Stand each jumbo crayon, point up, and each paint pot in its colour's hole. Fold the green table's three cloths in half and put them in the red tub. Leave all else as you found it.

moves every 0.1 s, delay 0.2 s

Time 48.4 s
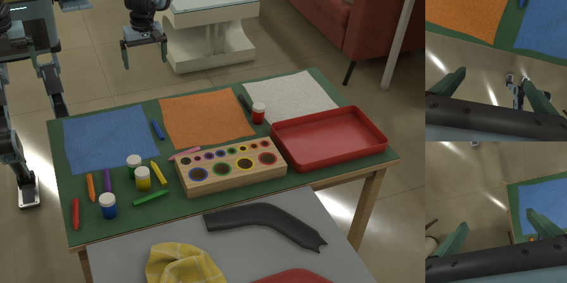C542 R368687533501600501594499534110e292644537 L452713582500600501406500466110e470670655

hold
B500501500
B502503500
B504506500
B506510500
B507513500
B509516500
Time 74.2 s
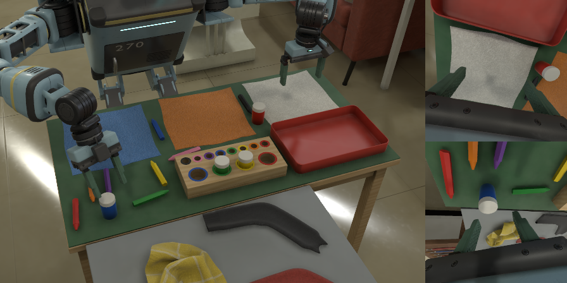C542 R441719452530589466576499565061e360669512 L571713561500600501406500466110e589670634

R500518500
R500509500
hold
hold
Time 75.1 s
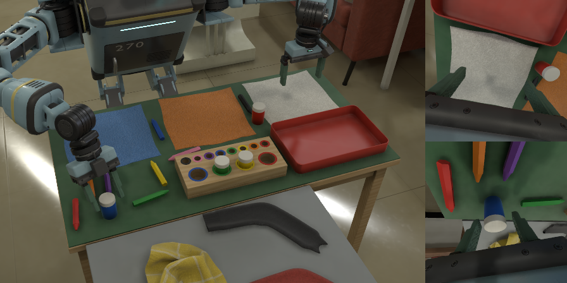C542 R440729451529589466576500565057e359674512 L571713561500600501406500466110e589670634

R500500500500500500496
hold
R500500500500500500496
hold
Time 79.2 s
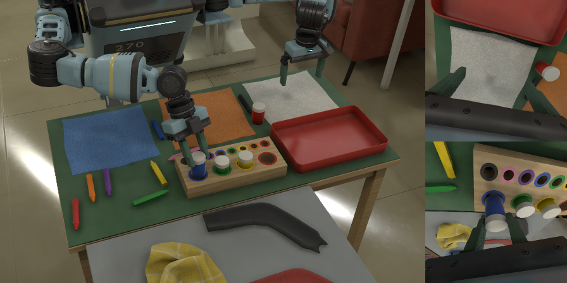C542 R495717476529589465577500564038e403665509 L571713561500600501406500466110e589670634

R500504500
R500505500
R500505500
R500505500
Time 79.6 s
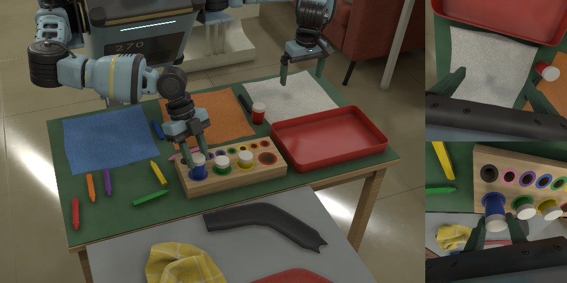C542 R495719476529589465577500564038e403666509 L571713561500600501406500466110e589670634

R500505501
R500505501
R500505500
R500505500
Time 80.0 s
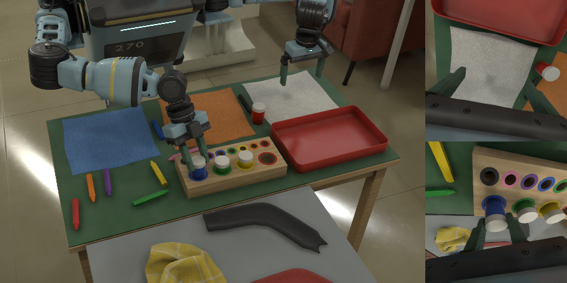C542 R495721476529589465577500564038e403667509 L571713561500600501406500466110e589670634

R500505500
R500504500
R500504500
R500505500
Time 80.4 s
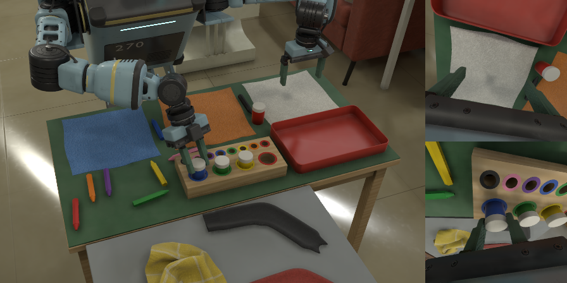C542 R495724476529589465577500564038e403668509 L571713561500600501406500466110e589670634

R500505500
R500505500
R500505500
hold
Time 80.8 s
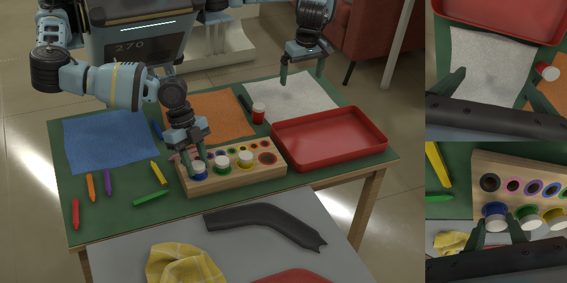C542 R495726476529589465577500564038e403669508 L571713561500600501406500466110e589670634

R500500500
hold
hold
hold
hold
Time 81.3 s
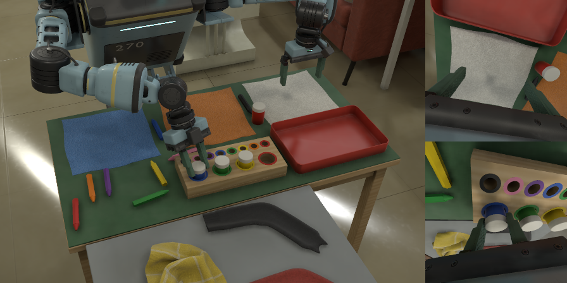C542 R495726476529589465577500564038e403669508 L571713561500600501406500466110e589670634

hold
R500500500500500500514
R500500501
hold
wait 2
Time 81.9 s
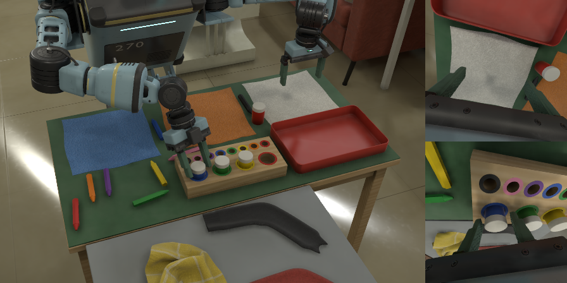C542 R495726476529589465577500564052e403669508 L571713561500600501406500466110e589670634

hold
R499488501500499501500
R498476502501500501500
R494472501501506500500
R489475499502512500500
R486483497503516500500
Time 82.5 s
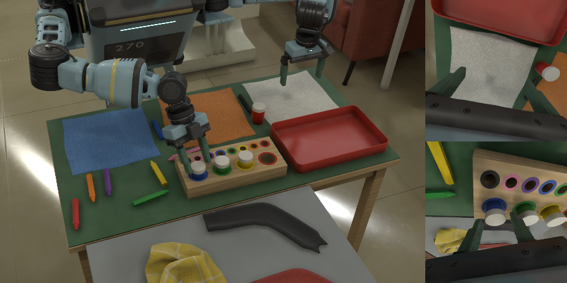C542 R494721477529589465576500564052e403667509 L571713561500600501406500466110e589670634

R485491497503518499500
R485497496502519499500
R485499496502519500497
R486500497502518500500
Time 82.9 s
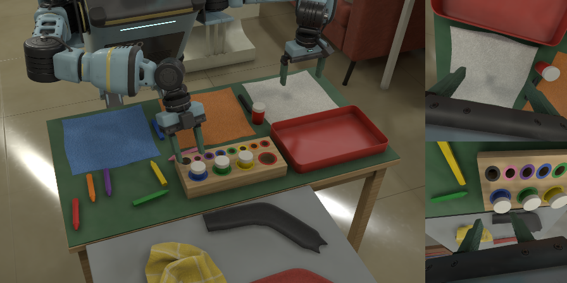C542 R489713476522590463589498546052e401662509 L571713561500600501406500466110e589670634

R486500497502518500500
R485500497503518500500
R485500497503518500500
R485499497502519500500
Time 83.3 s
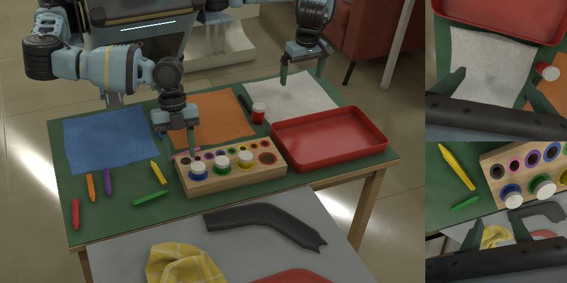C542 R482713474511591461598496519049e401661509 L571713561500600501406500466110e589670634

R485500497502519500500
R486500498502518500500
R486500498502518499497
R486499498502518499497
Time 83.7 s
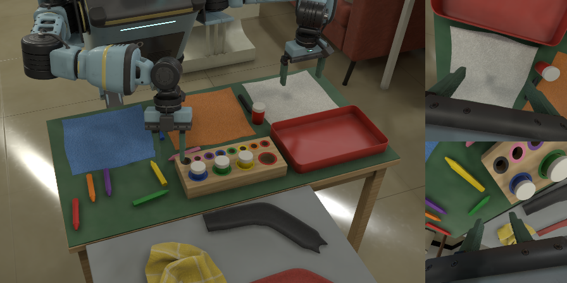C542 R476713473501593463599496491049e400660509 L571713561500600501406500466110e589670634

R485499497503518500500
R485500498503518500500e499495501
R486500498502518500500e498496501
R486499498502518500500
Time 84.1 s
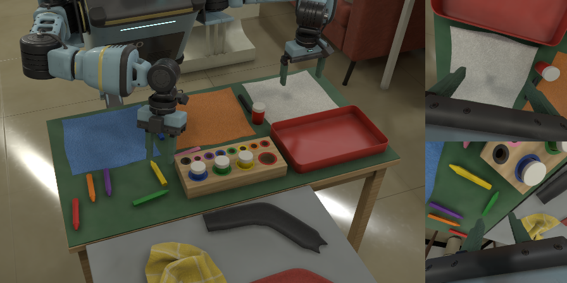C542 R469713472492594468593496464046e400660509 L571713561500600501406500466110e589670634

R486501498502518500500
R486501498502518499500
R485501498502518500500
R486500498502518500500
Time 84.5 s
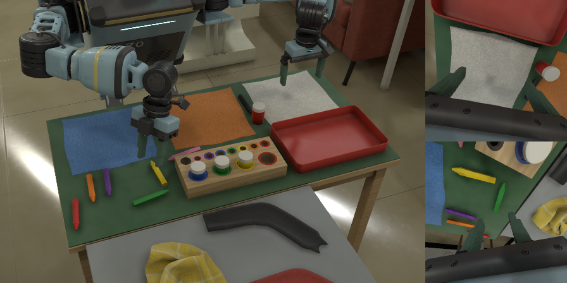C542 R463713472484595474580497440046e399659509 L571713561500600501406500466110e589670635

R487501497502519500497
R486502496502519500500
R487503495501518500500
R487504495501518500500
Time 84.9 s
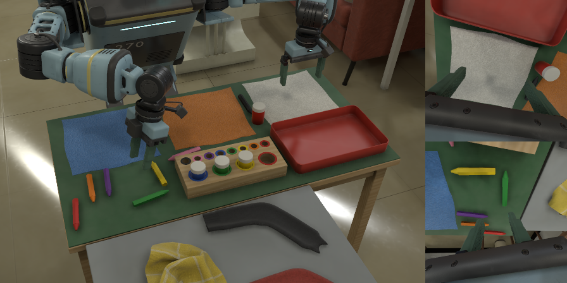C542 R457713471478596483560499420043e398660509 L571713561500600501406500466110e589670635

R487504495501518500500
R487505493500518500500
R487506492500518500500
R487506492500518500500
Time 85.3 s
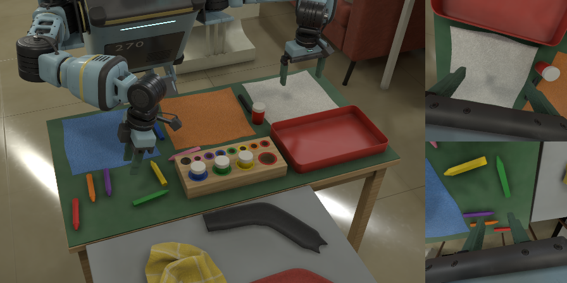C542 R451714468475596491535501406043e397662509 L571713561500600501406500466110e589670635

R487506492500518500500
R488507492500518501500
R488507492500518501497
R488506492500519500497
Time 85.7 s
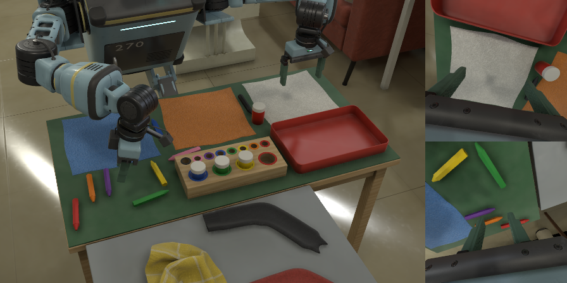C542 R446717465473596499508501400043e396664508 L571713561500600501406500466110e589670635

R488506492500519500500
R488506492500518501500
R489507492500518501500
R489507492499518500500
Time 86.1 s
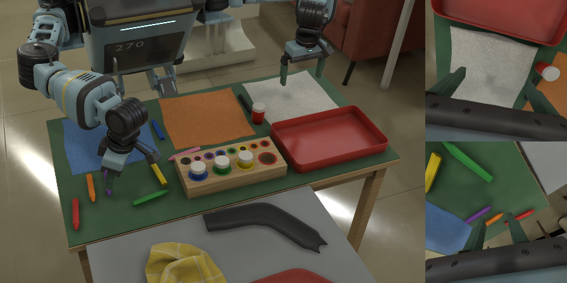C542 R440720461474596507479502402040e397667508 L571713561500600501406500466110e589670635

R488506492499518500500
R488506492500518501500
R488507492500518501500
R489507492500518500500
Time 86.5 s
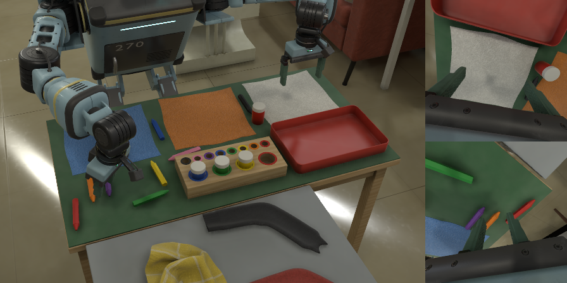C542 R435723458476596514454501411040e397669507 L571713561500600501406500466110e589670635

R489506492500518500497
R489506492500518501500
R489506492500518501500
R489506492499518500500
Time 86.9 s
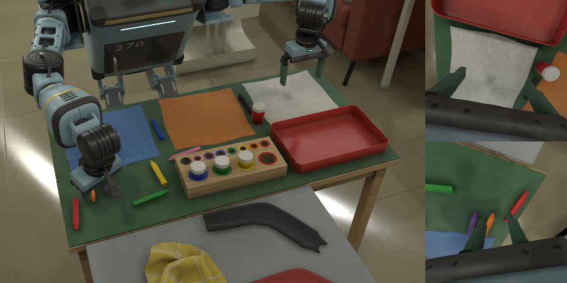C542 R430726454480596521431501428037e399672507 L571713561500600501406500466110e589670635

R489507491499518500500
R490506492500516501500
R493504496500512501500
R496501499500507500500
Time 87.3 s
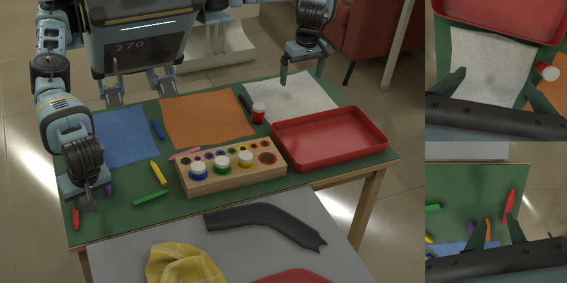C542 R425729451486596525414501450037e403675508 L571713561500600501406500466110e589670634

hold
hold
hold
hold
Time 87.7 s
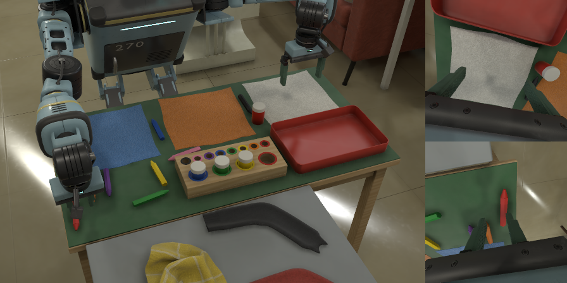C542 R423730450489596527408501461037e409677509 L571713561500600501406500466110e589670634

hold
L489501495497501499492
L478502488493503498479
L468502483490504497500
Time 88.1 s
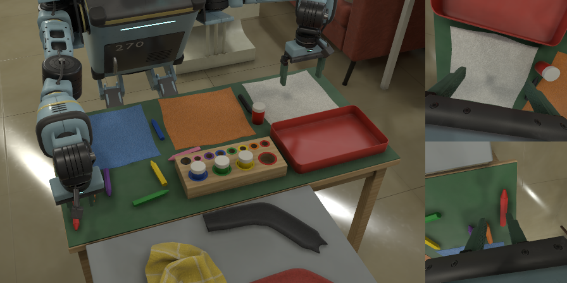C542 R423730450489596527408500460037e409677509 L571713561500600501406500466110e589670634

L461502480488504497486
L457503478487505497500
L458504478487505497489
L461510481488505497500e498497479
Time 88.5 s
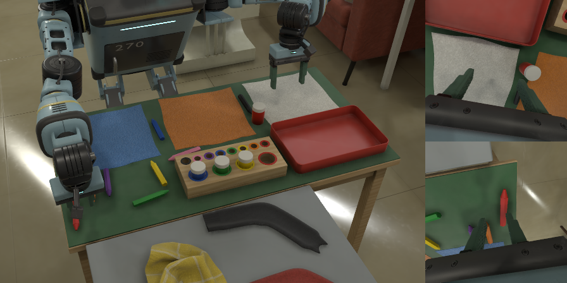C542 R423729450489596527408500460037e409677509 L558714555504599487404500471075e589670630

L467517483489504497500
L480524490493502499500
L493529496
L499525499
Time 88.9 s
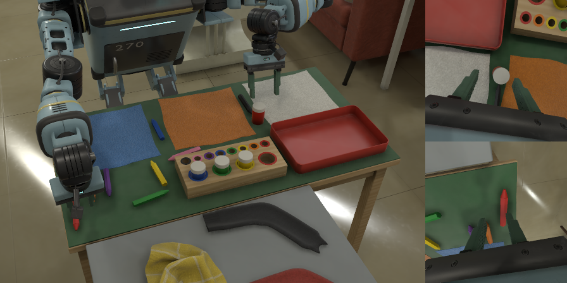C542 R423729450489596527408500460037e409677509 L541718546507595469402500478064e588669621

L500518500
L500509501
hold
L501501500
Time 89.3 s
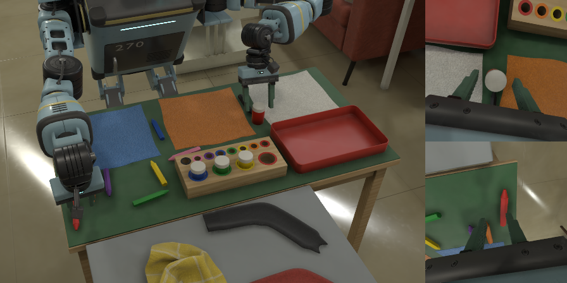C542 R423729450489596527408500460037e409677509 L539729545507594467402500478064e588673619

hold
hold
hold
L500499500500500499496
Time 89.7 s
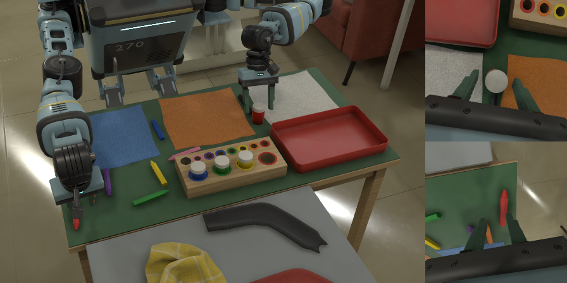C542 R423729450489596527408500460037e409677509 L540730545507594467402499478064e588674619

hold
L499500500500500500496
hold
L500500500500500500496
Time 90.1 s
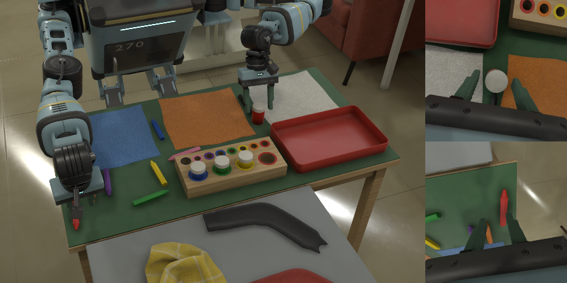C542 R423730450489596527408500460037e409677509 L540729545508594467402500478056e588674619

hold
L500500500500500500496
hold
L500500500500500500496
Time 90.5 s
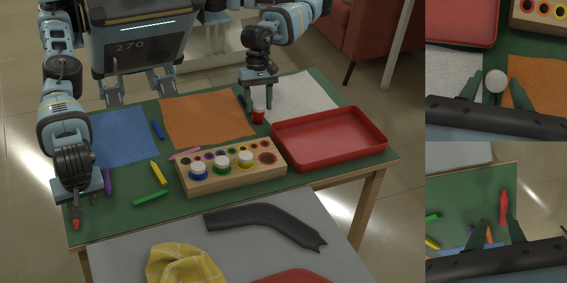C542 R423729450489596527408500460037e409677509 L540730545508594467402500478048e588674619

hold
L500500500500500500496
hold
L500500500500500500496
